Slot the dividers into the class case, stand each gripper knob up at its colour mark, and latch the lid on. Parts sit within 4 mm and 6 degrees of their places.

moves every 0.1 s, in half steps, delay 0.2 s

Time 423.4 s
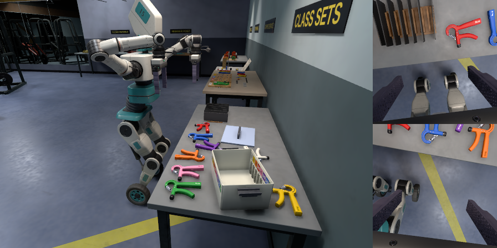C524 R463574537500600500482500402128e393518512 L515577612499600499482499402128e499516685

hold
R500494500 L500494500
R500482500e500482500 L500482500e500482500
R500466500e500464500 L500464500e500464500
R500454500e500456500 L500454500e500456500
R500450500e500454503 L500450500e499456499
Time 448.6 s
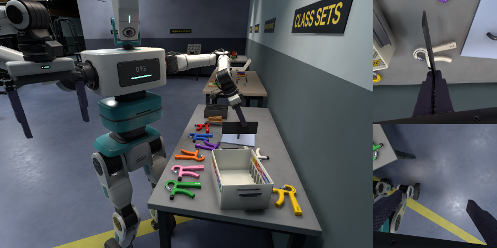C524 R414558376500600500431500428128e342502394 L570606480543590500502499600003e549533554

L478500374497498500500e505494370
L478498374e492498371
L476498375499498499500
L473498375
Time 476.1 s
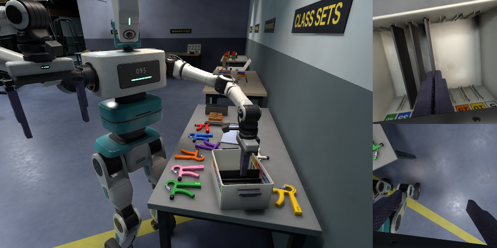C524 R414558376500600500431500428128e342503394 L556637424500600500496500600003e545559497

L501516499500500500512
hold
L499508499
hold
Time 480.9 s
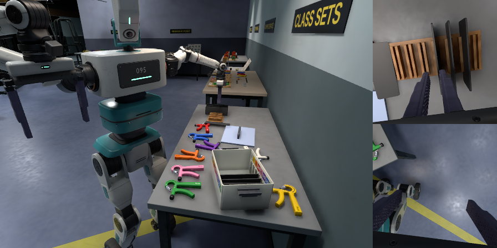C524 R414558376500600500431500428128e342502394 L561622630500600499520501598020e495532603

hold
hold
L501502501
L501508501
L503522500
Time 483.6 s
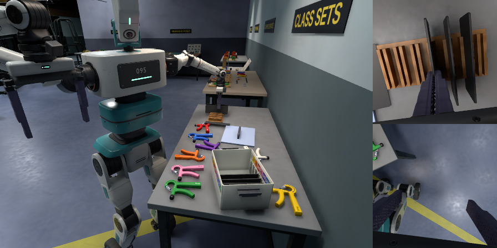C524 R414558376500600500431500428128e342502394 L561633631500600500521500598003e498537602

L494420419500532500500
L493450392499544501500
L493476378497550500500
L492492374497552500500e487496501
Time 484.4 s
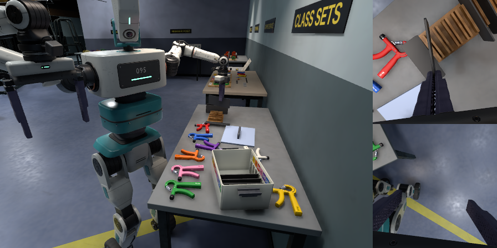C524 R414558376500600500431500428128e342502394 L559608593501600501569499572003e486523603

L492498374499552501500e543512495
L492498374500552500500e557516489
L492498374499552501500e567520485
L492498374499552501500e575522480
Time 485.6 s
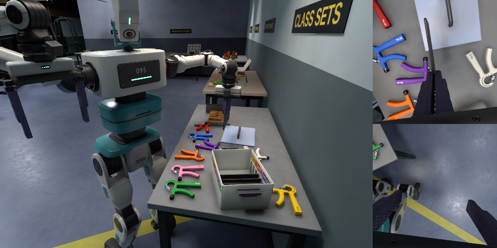C524 R414558376500600500431500428128e342502394 L552607505500600501590500456003e538541575

L492496374500552500500
L490498373500552500500e546522375
L492498374499552499500
L492496374499552499500
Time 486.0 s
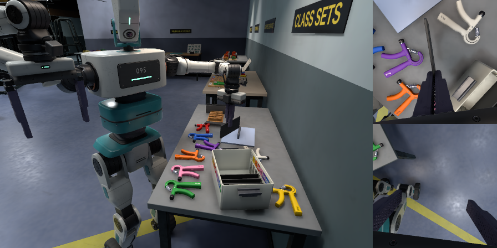C524 R414558376500600500431500428128e342502394 L551607481500600501569501427003e549548555

L490498375499552499500
L492498377497552500500
L493498387497546500500
L493498404499538499500
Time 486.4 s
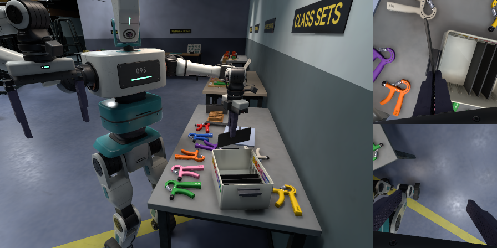C524 R414558376500600500431500428128e342502394 L548606453500600501535501406003e553550526

L495498438499526499500
L498500469497514500500
L503500489
hold
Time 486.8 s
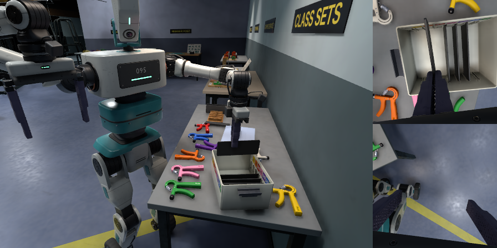C524 R414558376500600500431500428128e342502394 L547606432500600501506501400003e550549506

L500500500
hold
hold
L499502501
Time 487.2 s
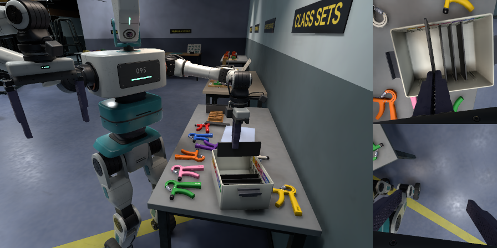C524 R414558376500600500431500428128e342502394 L547606431500600500504500400003e550549505

L499508501
L499522501
L499534501
L500546500
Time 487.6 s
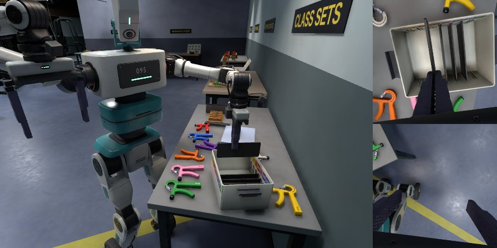C524 R414558376500600500431500428128e342502394 L547607431500600500504500400003e550550505

L500552500
L500554500
L500558500
L500560500
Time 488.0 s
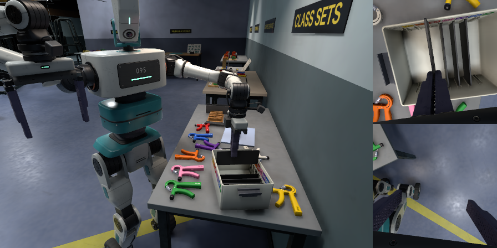C524 R414558376500600500431500428128e342502394 L546617431500600500504500400003e549554506

L500560500
L500558500
L500558500
L500554500
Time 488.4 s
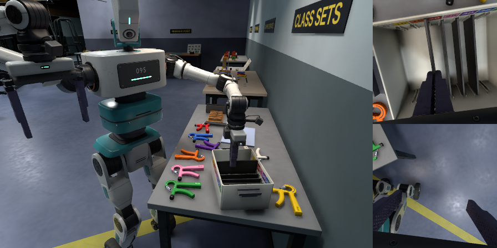C524 R414558376500600500431500428128e342502394 L546631431500600500504500400003e548560506

L500546500
L500530500
L500516500500502500512
L500508500
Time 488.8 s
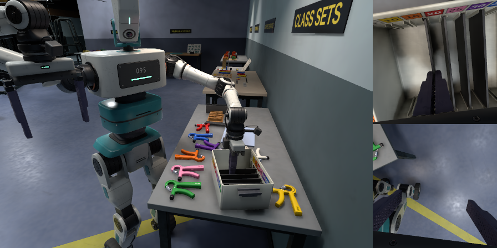C524 R414558376500600500431500428128e342502394 L546640431500600500504500400003e547564505

hold
L500508500500500500500
hold
hold
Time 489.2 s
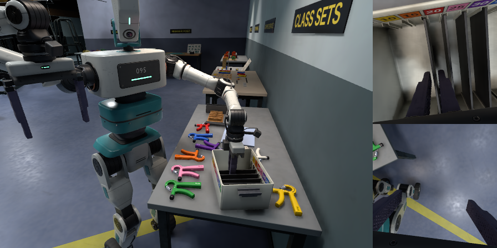C524 R414558376500600500431500428128e342502394 L546641431500600500503500400015e546564505

hold
hold
L500490500
L500474500
L500442500
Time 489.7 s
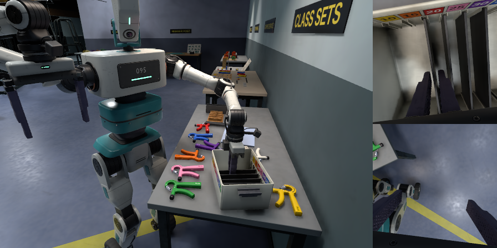C524 R414558376500600500431500428128e342502394 L546641431500600500504500400015e547564505

L500414500
L501406501
L500416508500498500505
L501446530501488501500
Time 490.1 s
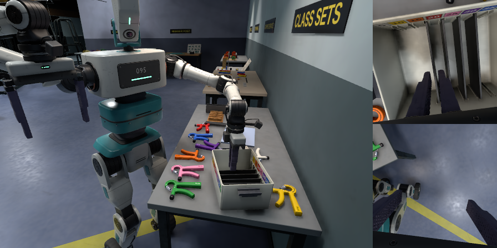C524 R414558376500600500431500428128e342502394 L547626431500600499504499400015e549557506

L505478557501476501500
L506498589500464500500
L508504615500456500500
L511504626501450501500
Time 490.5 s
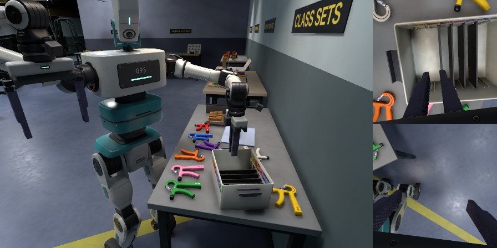C524 R414558376500600500431500428128e342502394 L547616440500600500517500401020e552554518

L509504630501448501500
L508506629501448501500
L509506630501448501500
L509504630501448501500
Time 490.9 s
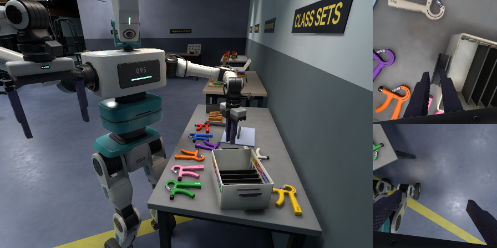C524 R414558376500600500431500428128e342502394 L549617468501600499552499415020e550552547

L509504630501448501500
L509506630501448501500
L509504630500450500500
L508504629500450500500
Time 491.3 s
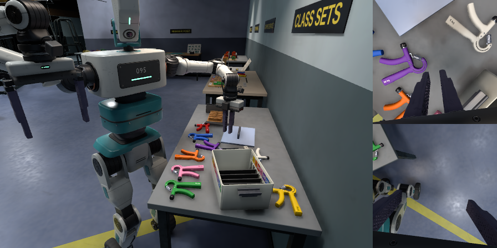C524 R414558376500600500431500428128e342502394 L552618497500600500582500442020e538543574

L509504630501448501500
L509504630501448501500e410446562
L511504629500448500500e410454551
L511504629500448500500e416458537
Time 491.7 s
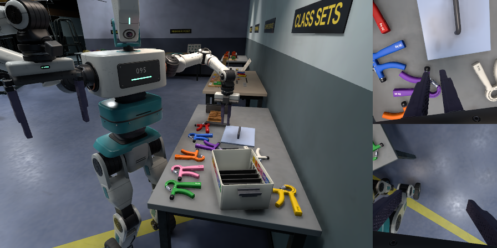C524 R414558376500600500431500428128e342502394 L554619526500600500598500479020e518529592

L509504630501450501500e428466526
L509504630501450501500e438474519
L509504630501448499500e442478515
L509504630501448499500e452486511
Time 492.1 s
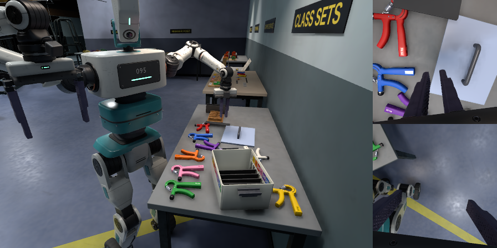C524 R414558376500600500431500428128e342502394 L556620555500600499598500519020e501521599

L510504627501450501500e466494508
L510504627501450501500e477500505
L508506629503448500500e487506504
L509504630503448500500e494508503
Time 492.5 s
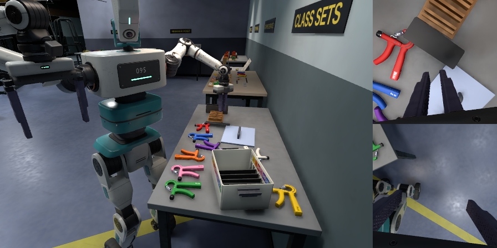C524 R414558376500600500431500428128e342502394 L558621584500600499583501555020e493520601

L511504629501450499500e506516503
L511504629501450499500e516522502
L510504627503450500500e527528499
L508504618501454501500e540534495
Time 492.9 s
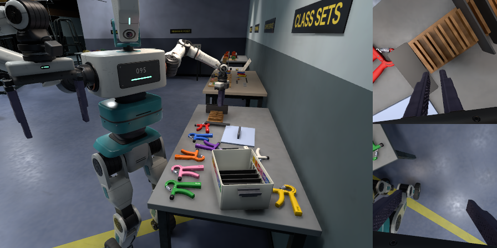C524 R414558376500600500431500428128e342502394 L560621609500600499559501581020e493522601

L508504601503460500500e544536494
L509502567503474500500
L505500534501486499500
L501500513
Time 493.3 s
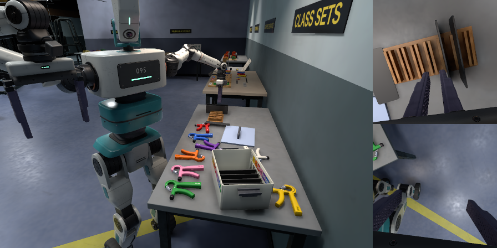C524 R414558376500600500431500428128e342502394 L562622637500600499525501597020e503531600

hold
hold
hold
L501502501
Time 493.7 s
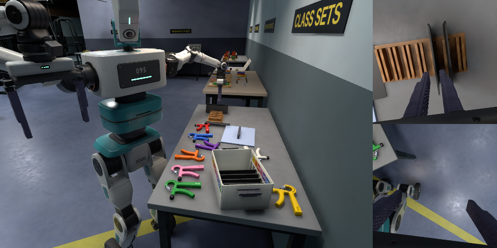C524 R414558376500600500431500428128e342502394 L563622640500600499521500598020e503532600

L501508501
L503522500
L503534500
L501544499
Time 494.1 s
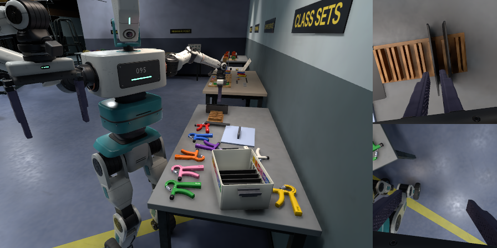C524 R414558376500600500431500428128e342502394 L563625640500600500521500598020e504533600

L500550500
L501546499
L501538501
L501524501
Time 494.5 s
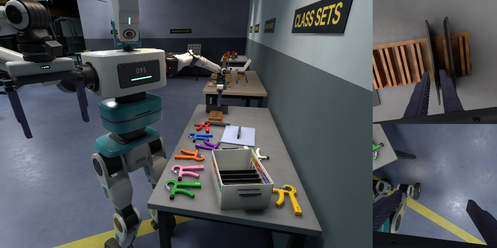C524 R414558376500600500431500428128e342502394 L563635640500600499521501598020e507539599

L500510500
hold
hold
L500500500500500500480
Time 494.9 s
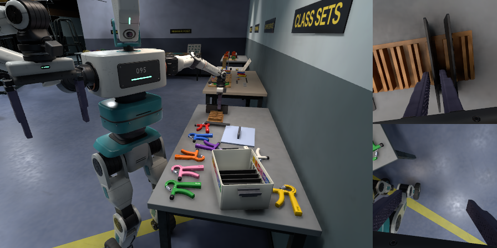C524 R414558376500600500431500428128e342502394 L563638640500600500521500598020e509541598

L500502500
hold
hold
hold
hold
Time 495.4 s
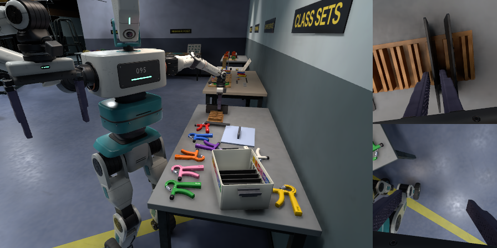C524 R414558376500600500431500428128e342502394 L563639640500600500521500598012e509541598

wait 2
L499490501
L499476501
L499446499
L499422493501502501500
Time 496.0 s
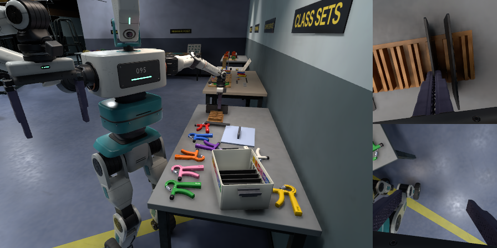C524 R414558376500600500431500428128e342502394 L563637640500600500521500598003e508539598

L496420473500512500500e460446511
L495434446499522499500e450450512
L493458415499534501500e450452506
L490480390499544501500e459460504
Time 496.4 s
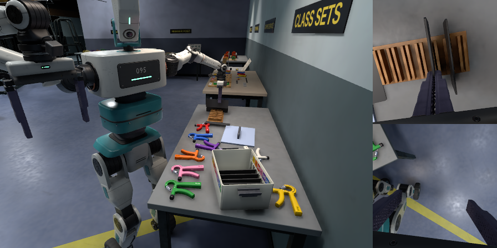C524 R414558376500600500431500428128e342502394 L563623637500600501525499597003e502530600

L492492377497550500500e465466501
L490494373497552500500e477476500
L489494374499552501500e487482498
L489492374499552501500e497488497
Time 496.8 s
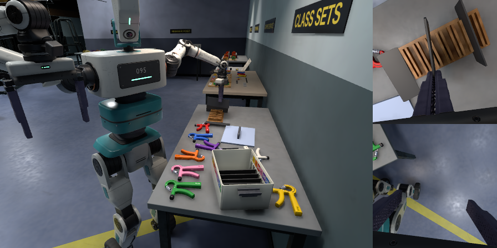C524 R414558376500600500431500428128e342502394 L561617611501600501558499581003e492519601

L489492371497552503500e506494497
L489494371497552503500
L489494374497552500500
L489492374497550500500
